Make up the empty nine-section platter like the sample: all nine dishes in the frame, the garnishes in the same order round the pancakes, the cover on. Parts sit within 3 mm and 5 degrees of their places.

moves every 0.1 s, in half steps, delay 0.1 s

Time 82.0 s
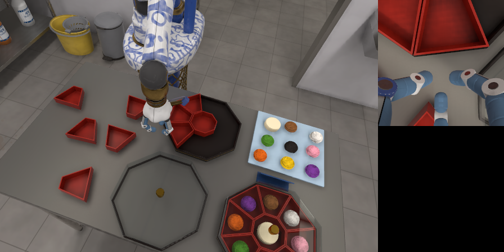C556 R482673360503600503478504403026t500479646i518510647m482511647e486569428

R393502512498508504500
R399504510498508504500e468496496
R411510509498506502500e473502492
R437516507498504502500
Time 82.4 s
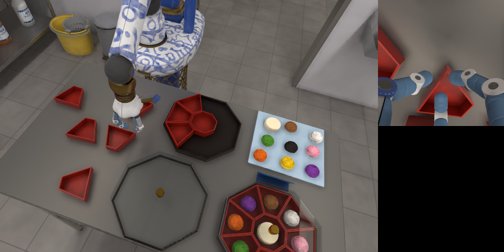C556 R459674362501600501472501404026t500479646i518510647m482511647e477567428

R461518505
R484510501500502502500
R496502500
hold
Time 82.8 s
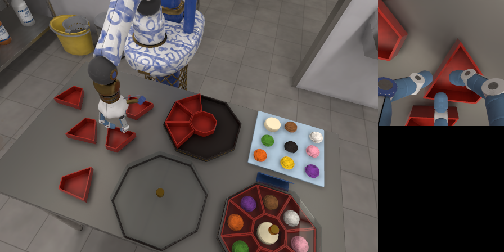C556 R449677363500600500469500405026t500479646i518510647m482511647e474569426

hold
R502512498
R504522498t500502500i497498500m502499500
R504526498t500504500i496498500m504498500
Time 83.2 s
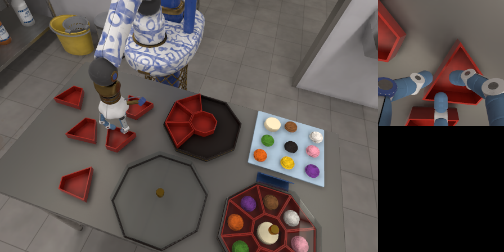C556 R450679363500600500469500405026t500479646i518510647m482511647e474569426

R502524500
R500520500i496498498m503498498
R500518500t500508496i488493493m511493494
R500512500t500501500i497498499m502499499
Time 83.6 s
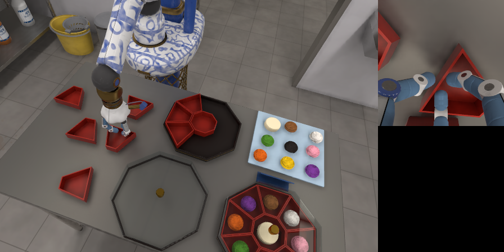C556 R450684363500600500469500405013t500484645i511507645m488507645e474572423

Rt500506497i492495496m508495496
Rt500510495i488493493m512493493
Rt500514492i484490488m517490489
Rt500515492i483490488m517491489
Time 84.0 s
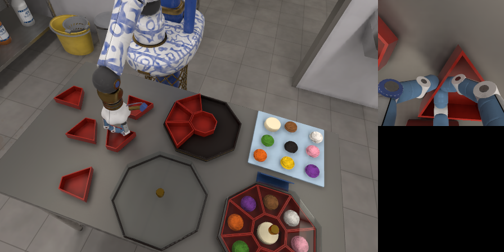C556 R450685363500600500469500405001t500489644i505503642m493504642e474572423

Rm516491488
Ri483490487m516491488
Rt500515492m517490488
hold
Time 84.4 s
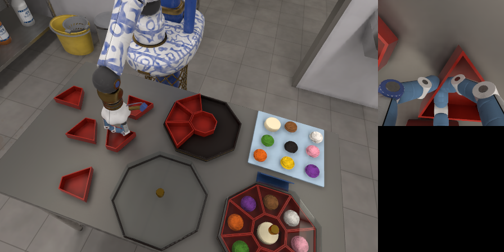C556 R450685363500600500469500405000t500490643i505503642m494503642e474572423

R500496500
R500480500i482489487
R500460502
R506446504500502500500
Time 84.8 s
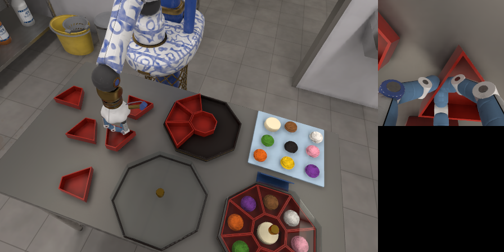C556 R450680363500600500469500405000t500490644i505503643m494503642e474570425

R515440507t500516491i482489486m518490487
R543450519
R568466533
R585482541
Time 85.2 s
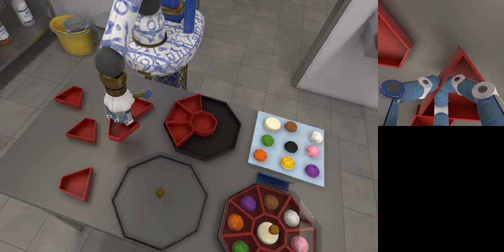C556 R459670367500600500469500405000t500490644i505503643m494504642e477563433

R595492545
R599498548
R599500548500502498500
R601500548
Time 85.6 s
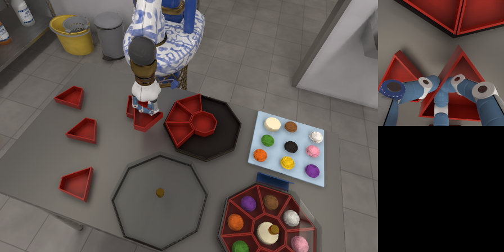C556 R480669378500600500468500405000t500490644i505503643m494504643e484558443

R601500548
R599500548502500500500e535494535
R599500546502502500500
R601498546
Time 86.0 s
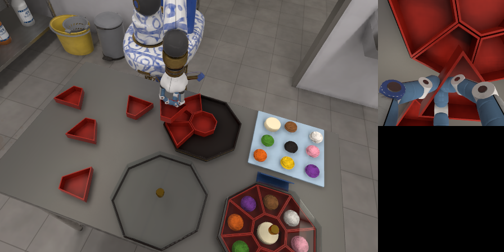C556 R499669387499600500467500405000t500490644i505503643m494504643e490556450

R601498548
R598500550502500498500
R597502548
R591506543
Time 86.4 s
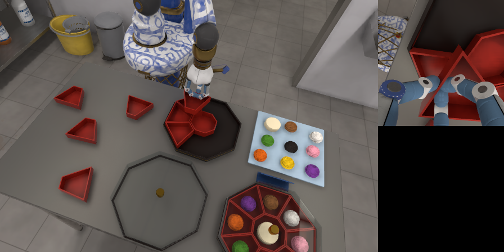C556 R523669399499600501467500406000t500490644i505503643m494504643e498557457

R581510538500502498500
R558514529
R535516517
R515512507
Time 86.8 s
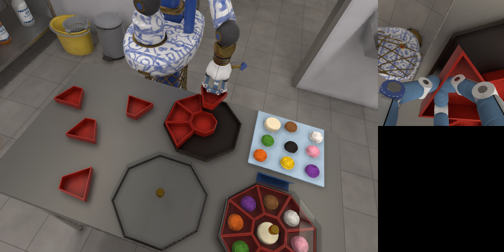C556 R536672405499600501466500406000t500490644i505503643m494504643e504559459

hold
hold
hold
R498508500
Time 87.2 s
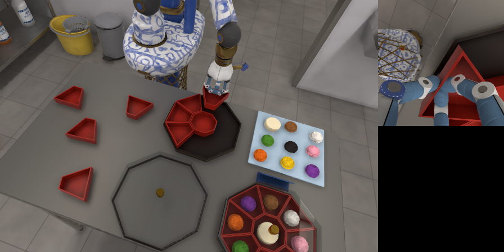C556 R537673405500600501466501406000t500490644i505503643m494504643e504559459

R498516500498502502500
R498518500
R498518498
R496516496
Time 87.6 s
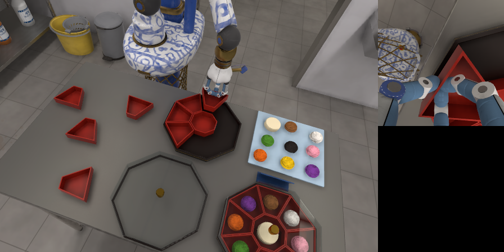C556 R537676405499600500465500406000t500490644i505503643m494504643e505560458

R494512494
R494510494
R494510496
R498512498
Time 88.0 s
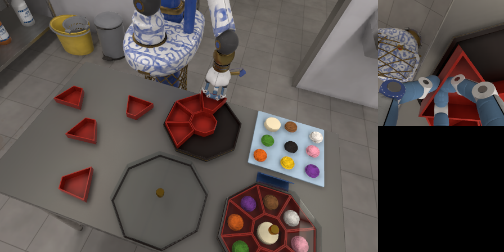C556 R536680404499600500465500406000t500490644i505503643m494504643e507561456

R500514500
R500514502
R500512502t500512494i486491490m514492491
R500508502t500504498i495497497m505497497
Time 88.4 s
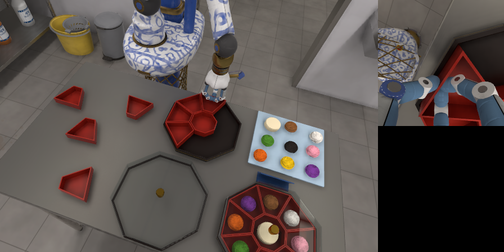C556 R536683404499600500465499406000t500490644i505503643m494504643e508563455

R500504502t500499500i501500500m499500500
Ri501501500m499501500
Rt500498500i501500500m499501500
Rt500498499i502501499m498501499
